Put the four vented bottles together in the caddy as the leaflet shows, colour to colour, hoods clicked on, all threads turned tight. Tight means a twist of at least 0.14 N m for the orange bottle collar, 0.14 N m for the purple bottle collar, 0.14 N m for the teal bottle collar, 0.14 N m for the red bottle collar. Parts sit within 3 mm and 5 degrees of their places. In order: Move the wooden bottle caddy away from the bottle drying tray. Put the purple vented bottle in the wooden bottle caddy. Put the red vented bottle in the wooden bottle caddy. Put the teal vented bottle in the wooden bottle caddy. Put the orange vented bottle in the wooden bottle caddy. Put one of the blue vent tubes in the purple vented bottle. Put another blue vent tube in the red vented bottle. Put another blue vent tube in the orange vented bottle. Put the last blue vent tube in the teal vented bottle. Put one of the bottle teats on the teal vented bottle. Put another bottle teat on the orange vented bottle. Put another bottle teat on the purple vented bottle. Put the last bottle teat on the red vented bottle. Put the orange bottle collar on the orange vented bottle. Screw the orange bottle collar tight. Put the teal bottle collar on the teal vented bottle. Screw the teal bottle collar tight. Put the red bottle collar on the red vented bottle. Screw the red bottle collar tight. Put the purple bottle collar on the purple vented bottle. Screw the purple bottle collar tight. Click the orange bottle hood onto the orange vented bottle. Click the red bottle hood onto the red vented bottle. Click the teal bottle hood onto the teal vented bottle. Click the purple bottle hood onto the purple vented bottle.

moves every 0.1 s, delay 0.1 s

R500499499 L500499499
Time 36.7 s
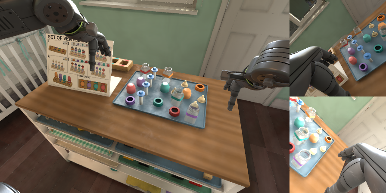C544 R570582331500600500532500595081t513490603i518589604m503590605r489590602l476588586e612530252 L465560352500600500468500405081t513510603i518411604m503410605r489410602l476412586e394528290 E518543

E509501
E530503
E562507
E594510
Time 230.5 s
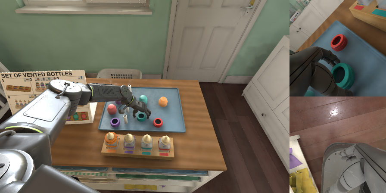C549 R568743233455556570521583448081t513490603i518589604m503590605r489590602l476588586e578626202 L496675362500600500400500504063t513499604i520423605m505422605r492466555l482467550e437586320 E522548

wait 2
Lt500494500i500505500m501506500
Lt500488500i500511500m501511500
Lt500487500i500512500m500512500
Lt500489500i500511500m500511500
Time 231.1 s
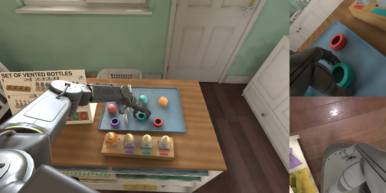C549 R568743233455556570521583448081t513490603i518589604m503590605r489590602l476588586e578626202 L496675363500600500400500504050t513492604i520430605m506429605r492466555l482467550e437586320 E522548

Lt500492500i500502500m500502500l500500499
Lt501482498i499505500m500505499r500500498l500500498
Lt502473496i499508499m500508498
Lt502475496i499510499m499510498r500500498l501500498
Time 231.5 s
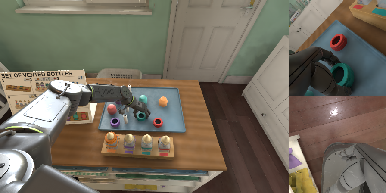C549 R568743233455556570521583448081t513490603i518589604m503590605r489590602l476588586e578626202 L496675363500600500400500504047t513490605i520431606m506430606r492466554l482467549e437586320 E522548

L499491498500499500500t502475495i499513498m499513497r500500498l501500498
L498475497500496500500i499514498r500500498
L494457490500492500500r500500498l500500498e468459505
L487443478501487500500t501475495i499513498m500513497r500500498l500500498e456440503
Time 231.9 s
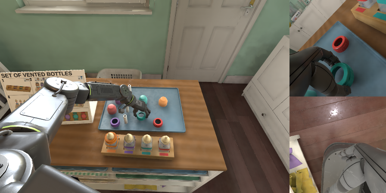C549 R568743233455556570521583448081t513490603i518589604m503590605r489590602l476588586e577626202 L495668362500600501400500500047t513490605i520431606m505430605r492466551l483467547e432580321 E522548

L479438463500484500500e451431497
L473439451499482499500r500500498l500500498e447430487
L471446445498483499500e452439479
L473455443498484498500e450462470
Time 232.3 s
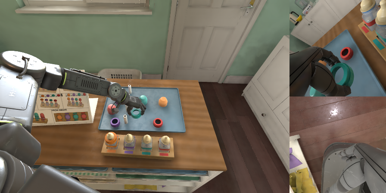C549 R568743233455555570521583448081t513490603i518589604m503590605r489590602l476588586e577626202 L487649349499600502402499481047t513490605i520431605m505431605r492466549l482467544e415557318 E522548

L475462443498486498500r500499498l500499499e442491458
L474467441498485499500e436515441
L470470440499484500500e439521432
L470478448500485500500e452516438
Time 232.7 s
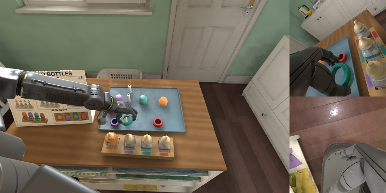C549 R568743233455556570521583448081t513490603i518589604m503590605r489590602l476588586e578626202 L478637329501600500407501464047t513490605i520431605m505431605r492465547l482466543e395557301 E522548

L475488459501488501500r499499499l500499499
L484496474500492501500
hold
hold
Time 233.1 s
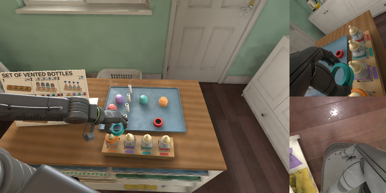C549 R568743234455556570521583448081t513490603i518589604m503590605r489590602l476588586e578626203 L472634319501600501411501454047t513490605i520431605m505431605r491464547l482465542e386559289 E522548

hold
hold
hold
B503493500
B508479501
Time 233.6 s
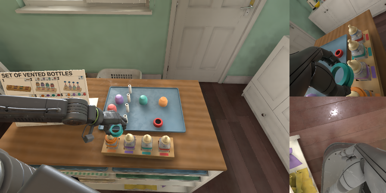C549 R569743233455556570521583448081t513490603i518589604m503590605r489590602l476588586e579626203 L472634319500600500411500454047t513490605i520431605m505431605r491464547l482465542e387559289 E522548

B513465503
B517455504
B519451504
B518453503
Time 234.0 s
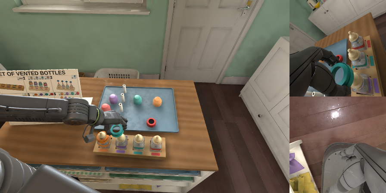C549 R569743233455556570521583448081t513490603i518589604m503590605r489590602l476588586e581626203 L472634319500600500411500454047t513490605i520431605m505431605r491464547l482465542e389559289 E522548

B514461503
B510474502
B504489501
hold
